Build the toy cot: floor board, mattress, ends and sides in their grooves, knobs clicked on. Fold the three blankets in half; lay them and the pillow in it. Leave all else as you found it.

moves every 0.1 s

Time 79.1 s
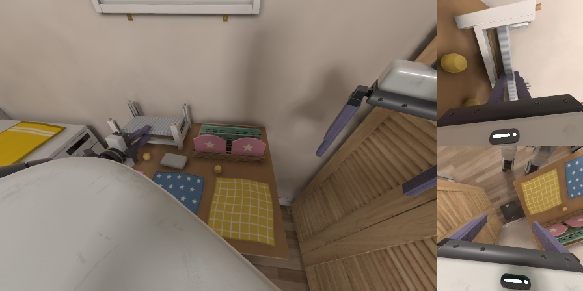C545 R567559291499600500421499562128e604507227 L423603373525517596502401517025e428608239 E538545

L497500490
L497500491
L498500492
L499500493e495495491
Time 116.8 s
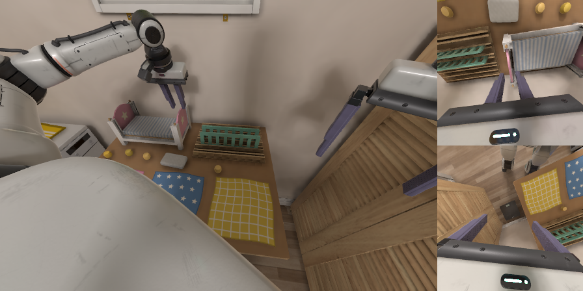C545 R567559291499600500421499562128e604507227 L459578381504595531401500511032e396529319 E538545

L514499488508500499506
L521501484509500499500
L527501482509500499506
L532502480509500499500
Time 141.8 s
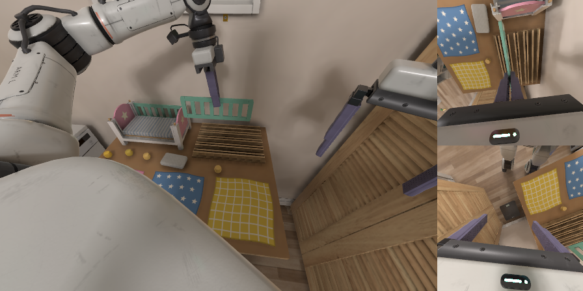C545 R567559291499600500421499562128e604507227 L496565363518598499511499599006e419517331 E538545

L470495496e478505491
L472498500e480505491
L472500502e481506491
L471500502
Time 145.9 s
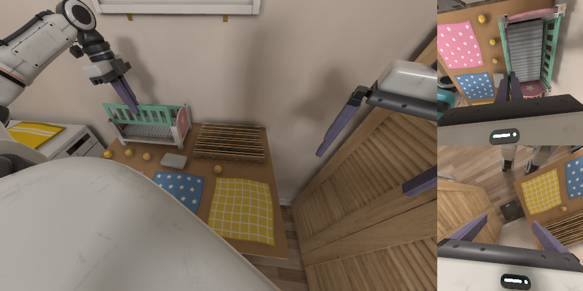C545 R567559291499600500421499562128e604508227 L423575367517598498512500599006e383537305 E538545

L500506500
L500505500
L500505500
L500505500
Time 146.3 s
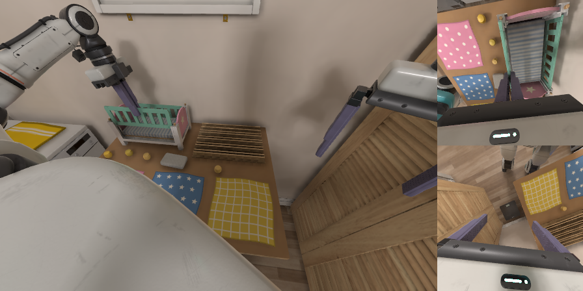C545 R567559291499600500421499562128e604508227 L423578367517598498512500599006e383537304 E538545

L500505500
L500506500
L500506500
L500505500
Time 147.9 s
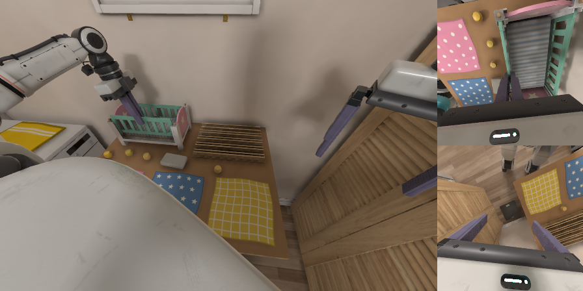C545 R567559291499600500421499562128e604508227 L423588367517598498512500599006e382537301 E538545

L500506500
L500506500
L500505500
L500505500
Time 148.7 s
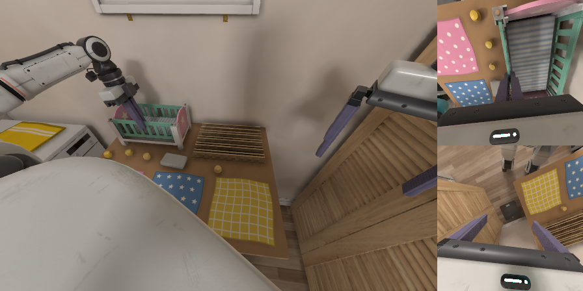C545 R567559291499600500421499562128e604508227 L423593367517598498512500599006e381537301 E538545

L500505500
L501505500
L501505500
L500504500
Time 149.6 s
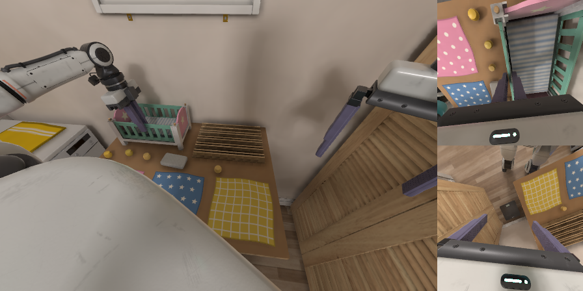C545 R567559291499600500421499562128e604508227 L424596367517599498512500599019e381537300 E538545

hold
hold
hold
L499495500
L499489500
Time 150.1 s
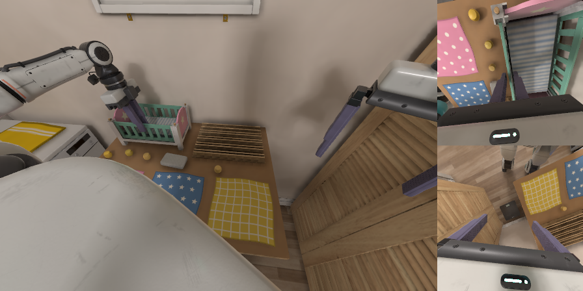C545 R567559291499600500421499562128e604508227 L423595367517599498512500599020e381537300 E538545

L498482500
L498478501500499500503
L497480500500498500500
L496485500500496499506
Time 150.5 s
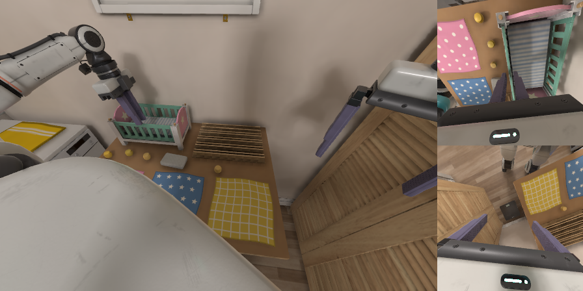C545 R567559291499600500421499562128e604508227 L422586367517598499510500600024e381537301 E538545

L495492499500491499500
L495496498500487499503
L494498496500486499500
L494498494500486499503e495505487
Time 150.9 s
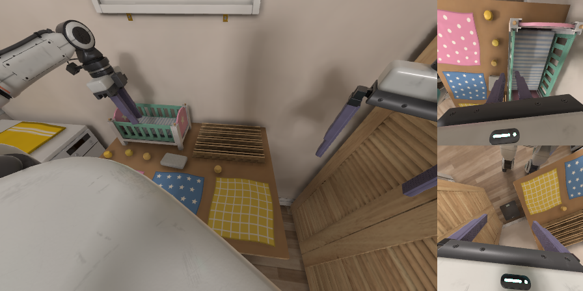C545 R567559291499600500421499562128e604508227 L420584366519598503491499600032e379537298 E538545

L494498493500486498500
L494499492500486498500
L493499491500487499500
L493499490500487499505
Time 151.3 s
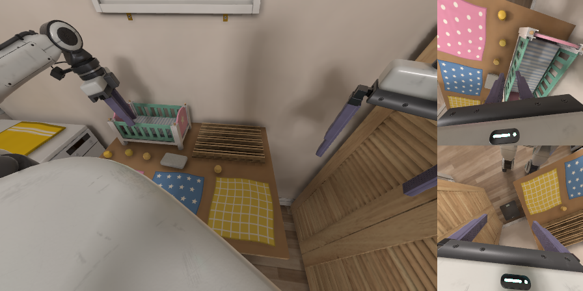C545 R567559291499600500421499562128e604507227 L417583362520598507470499595036e377538291 E538545

L493499491500486498500
L494499492500486498503
L494500492500486499500
L493500493500486499500
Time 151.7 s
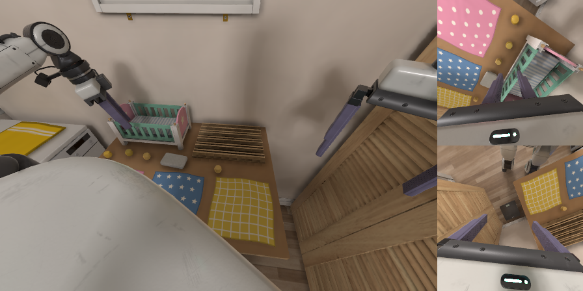C545 R567559291499600500421499562128e604507227 L414583358520597512450500587040e374539284 E538545

L493500495501486498500
L493501495501486499500e497504487
L493503495501487499500e497505486
L493504496501487499503e497505485
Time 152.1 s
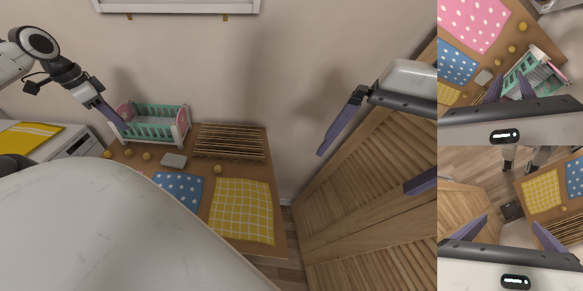C545 R567559291499600500421499562128e604507227 L411584356519597518433499574040e373540278 E538545

L492506496501486499500
L492508496501486499500
L492509496501486499500
L492510496501486499500
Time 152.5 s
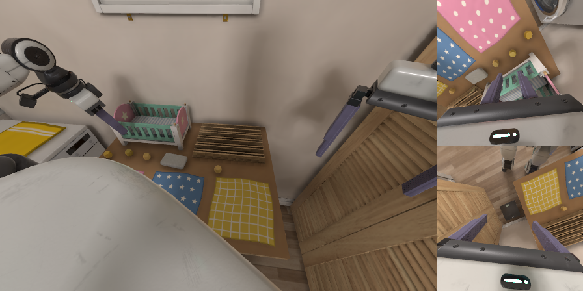C545 R567559291499600500421499562128e604508227 L407588355516596524418499558043e372542271 E538545

L492511496502486499500
L493512496502487499500
L493513496501487499500
L493514497501486499503e500504489
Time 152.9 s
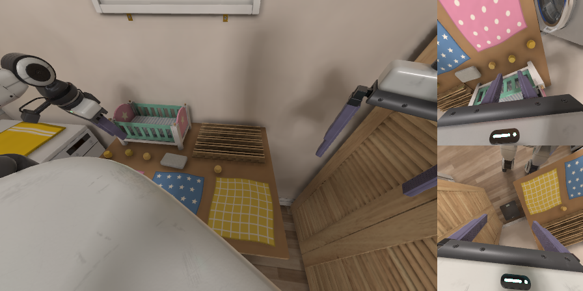C545 R567559291499600500421499562128e604508227 L405592353512595528409499542043e371542265 E538545

L494515498501486499500e500507489
L494516498502486499500
L496516499502486499500
L497517499501487499500
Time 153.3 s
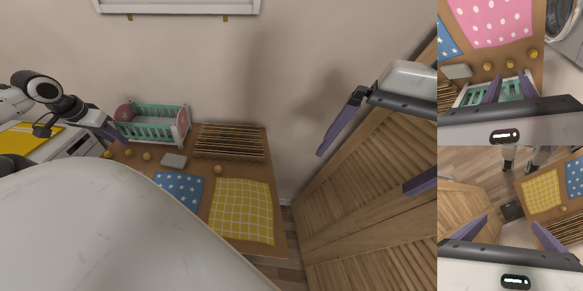C545 R567559291499600500421499562128e604508227 L402600352506594533402500519046e371544260 E538545

L498519501501490500500
L499522503500494500500
L500526505e500505504
L500529506e501507507
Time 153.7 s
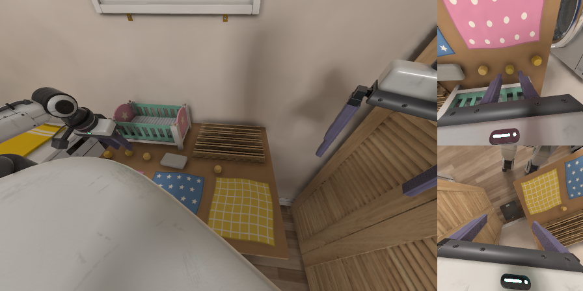C545 R567559291499600500421499562128e604508227 L402611354504594533401500511046e371545261 E538545

L501527506501500500500
L501522504
L500516501
L500510500
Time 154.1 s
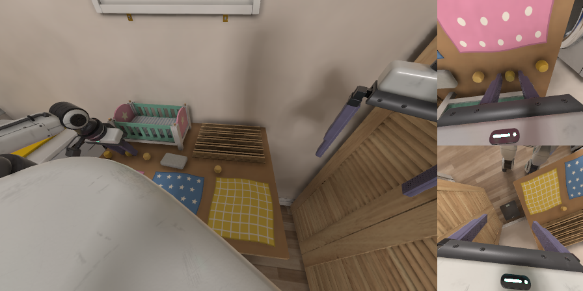C545 R567559291499600500421499562128e604508227 L402619355504594534401500511046e372547263 E538545

L500505500
hold
hold
L500501500499500500460
L500501500500500500460
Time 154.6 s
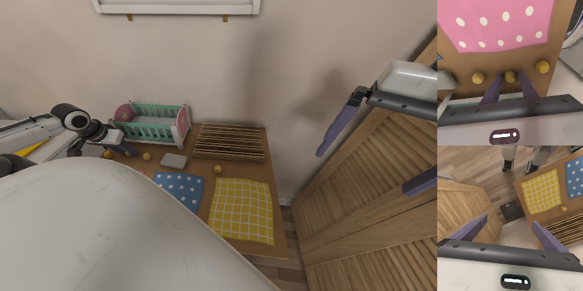C545 R567559291499600500421499562128e604508227 L402620355504594534401500511046e372547263 E538545

L500501500500500500460
hold
L502501500500500499467
hold
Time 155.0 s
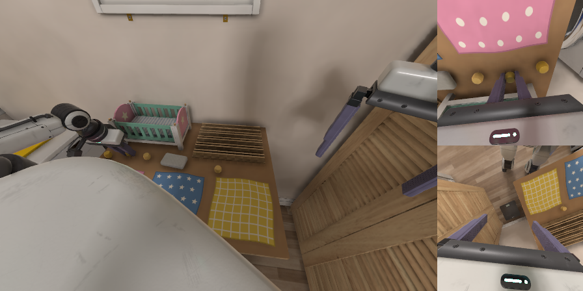C545 R567559291499600500421499562128e604508227 L402620355503594534401500511026e372547263 E538545

hold
hold
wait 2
L500497500
L500492500
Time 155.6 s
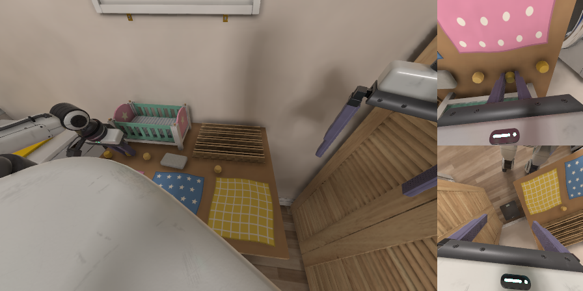C545 R567559291499600500421499562128e604508227 L402620355504594534401500511026e372547263 E538545

L500485499
L500479498e500498498
L500474499e500499499
L500470500e500497501
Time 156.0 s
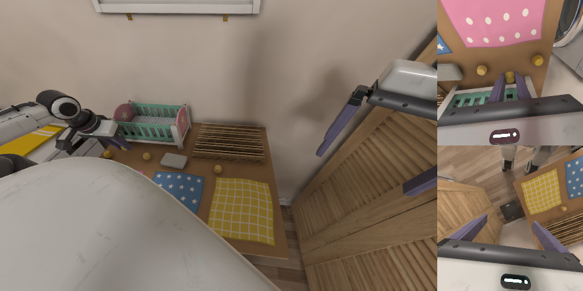C545 R567559291499600500421500562128e604507227 L402609355504594534401500511026e371545262 E538545

L500467501e500496503
L500466502e500498505
L499466504
L498467505
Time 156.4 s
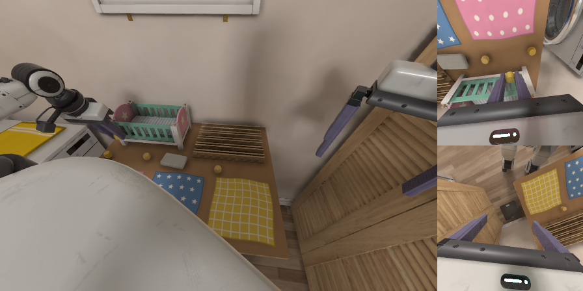C545 R567559291499600500421500562128e604508227 L402596355504594534401500511026e371544263 E538545

L499470507
L499474509
L498477513
L498480518e502498522
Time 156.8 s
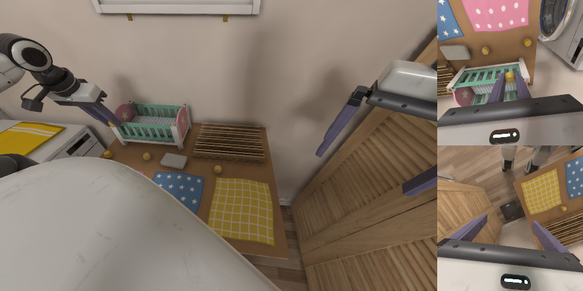C545 R567559291499600500421499562128e604508227 L401583361504594534401500511026e371541269 E538545

L498482525
L497484531
L497489532500500501500
L497494532
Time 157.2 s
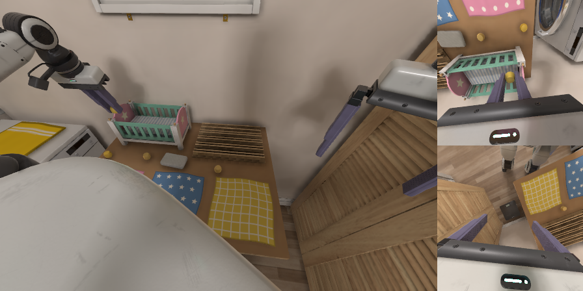C545 R567559291499600500421499562128e604507227 L400577374504594533401500511026e374539282 E538545

L496498533
L495500533
L495500533
L495500534
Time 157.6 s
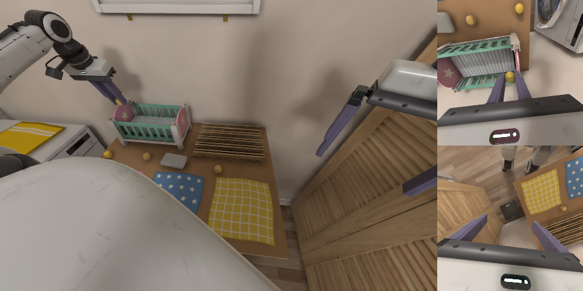C545 R567559291499600500421499562128e604507227 L398577388504594533401500511026e378537295 E538545

L495500533
L494500532
L494500530
L494502528
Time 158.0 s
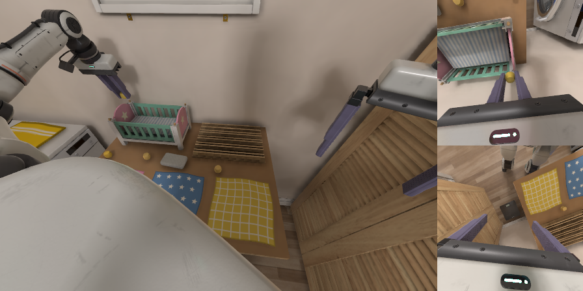C545 R567559291499600500421499562128e604507227 L396577400504594533401500511026e385536306 E538545

L494507523
L495512517
L496512511
L498509506
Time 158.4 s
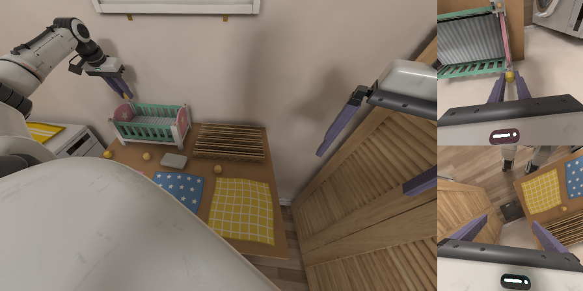C545 R567559291499600500421499562128e604507227 L393582408504594534401500511026e389535312 E538545

L499505503
hold
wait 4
L500501499
L500503499
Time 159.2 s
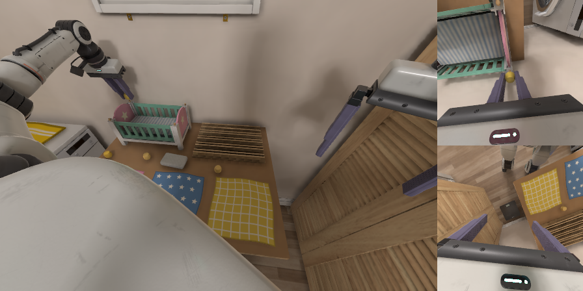C545 R567559291499600500421499562128e604507227 L393583409503594534401500511026e389536312 E538545

L500503500
L500503500
L501503500
L500504500
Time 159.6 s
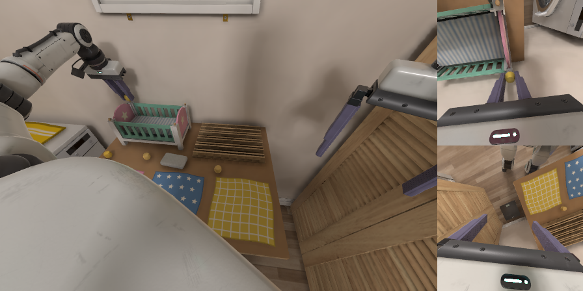C545 R567559291499600500421499562128e604507227 L393584409503594534401500511026e389536312 E538545

L500504500
L500503500
L500503500
L500503500
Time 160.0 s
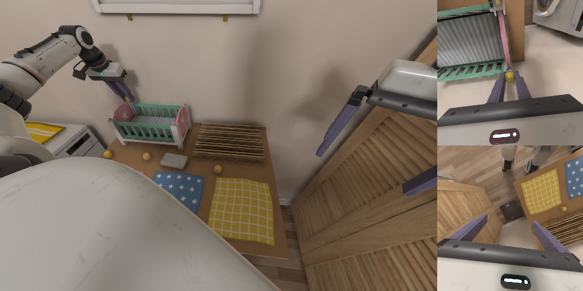C545 R567559291499600500421499562128e604507227 L393586409503594534401500511026e389536312 E538545

L500503500
L500504500
hold
hold
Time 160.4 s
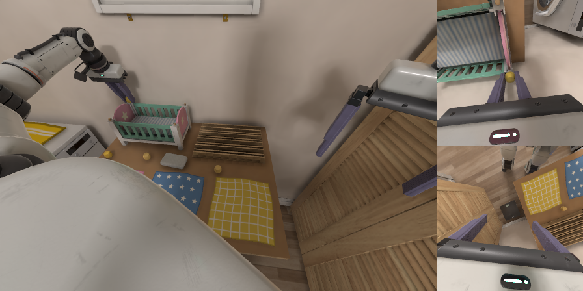C545 R567559291499600500421499562128e604507227 L393586409503594534401500511026e388536312 E538545

hold
L500504500
L500506500
L500507500
hold
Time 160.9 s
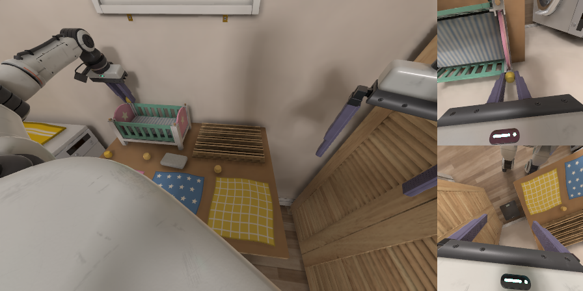C545 R567559291499600500421499562128e604508228 L393587409503594535401500511026e388536312 E538545

L500508500
hold
hold
L500509500
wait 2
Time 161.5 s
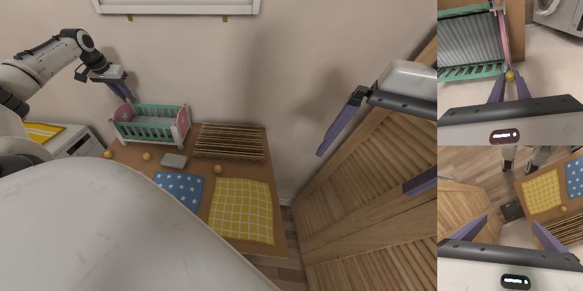C545 R567559291499600500421499562128e604508228 L393587409504594535401500510026e388536312 E538545

L500507500
L500506500499501500500
L500505500
hold
L500504500
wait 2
L500503500
L500501500
L500500500
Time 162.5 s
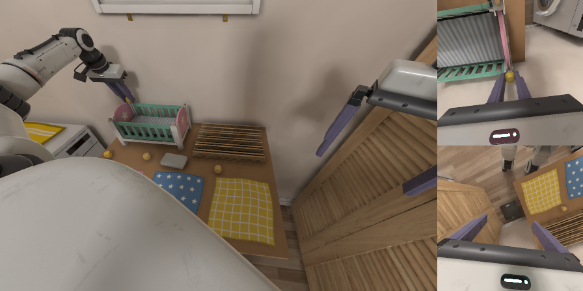C545 R567559291499600500421499562128e604507227 L393587409504594534401500511026e388536311 E538545

L500499500
L500498500
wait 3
L500499500500500500516
hold
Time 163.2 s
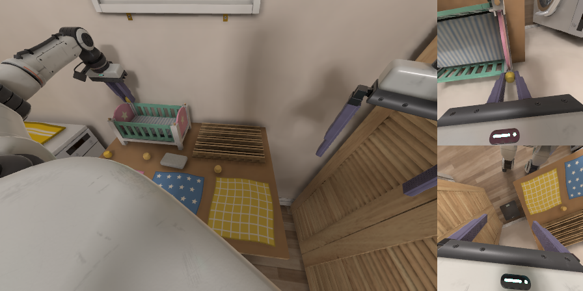C545 R567559291499600500421500562128e604507227 L393586409504594534401500511026e389536311 E538545

hold
hold
hold
hold
hold
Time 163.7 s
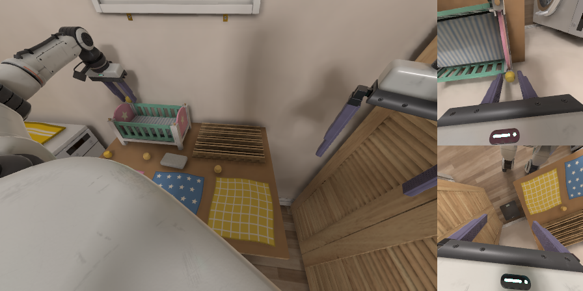C545 R567559291499600500421500562128e604507227 L393586409504594534401500511042e389536312 E538545

hold
L500494499
L500488498500500500503
L500482496
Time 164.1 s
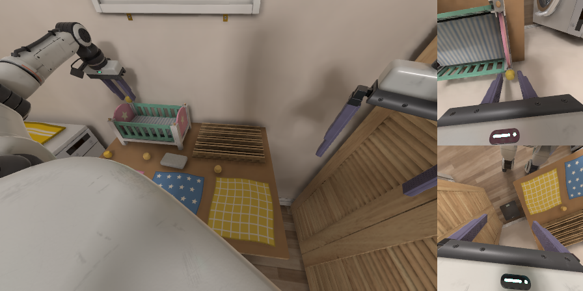C545 R567559291499600500421500562128e604507227 L393583408504594534401500511042e389536312 E538545

L499479493500500500504
L497483488
L496491482
L495496474
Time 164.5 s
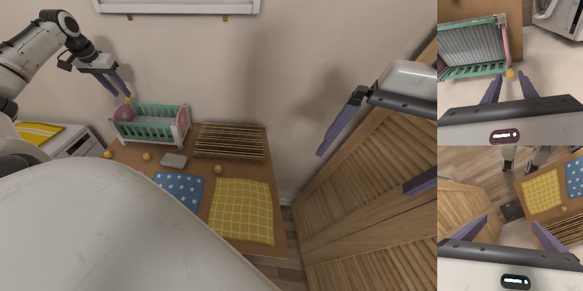C545 R567559291499600500421500562128e604507227 L392576402504594535401500511046e386535308 E538545

L493497468
L491498463
L490499461e482503466
L490500461e484505466
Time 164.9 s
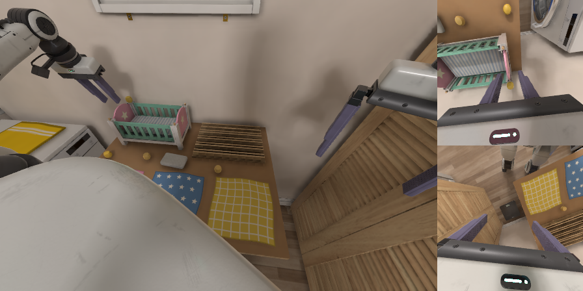C545 R567559291499600500421499562128e604507227 L389575388503594535401500511046e377536293 E538545

L491500461e487504466
L491502462e490505466
L491504464
L492508465
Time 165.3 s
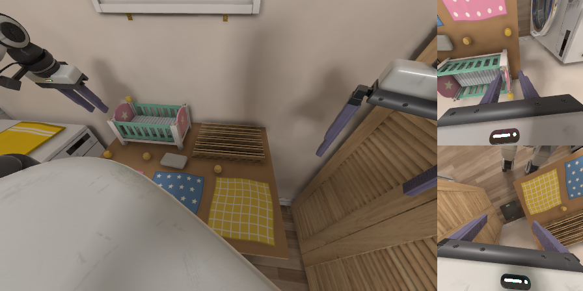C545 R567559291499600500421499562128e604507227 L384576369504594535401500511046e372538277 E538545

L492512465
L493516468
L494518473
L495521479499500500500e501511478
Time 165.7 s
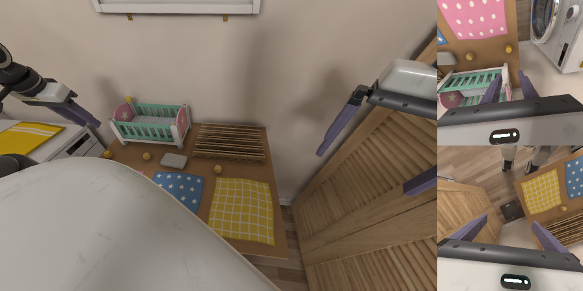C545 R567559291499600500421499562128e604508227 L381584356504594535401500511046e371541262 E538545

L496525483
L497531487
L498535489
L498535493
